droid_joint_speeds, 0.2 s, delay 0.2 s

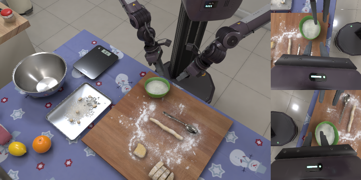R joints 60 110 -77 139 -42 2 48, 356 -294 118, 38 36 -85, 89 -38 24, 27. L joints 110 -5 -117 82 -30 30 -122, 427 -217 155, -16 -49 -86, -72 65 -24, 26. Torso joints 663. Camera 1078 -507 1019, -57 6 -82, 11 99 0

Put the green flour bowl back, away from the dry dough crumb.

[-0.13, -0.16, -0.15, -0.16, 0.20, -0.12, -0.15, 0.75, 0.00, 0.00, 0.00, 0.00, 0.00, 0.00, 0.00, 0.76, 0.000]
